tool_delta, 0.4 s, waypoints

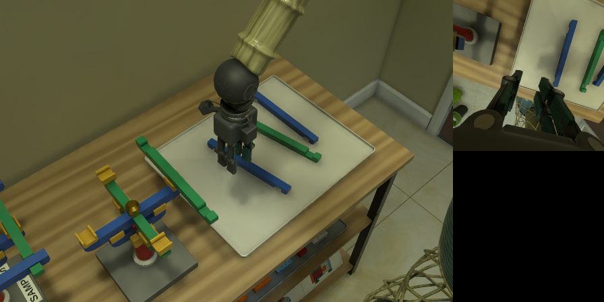R 15 904 719, 0 100 -1, 72 1 69, 34. Base. Camera 1147, 0 78 63, 100 0 0

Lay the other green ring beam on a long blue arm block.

R516630569499500491500 B500500500
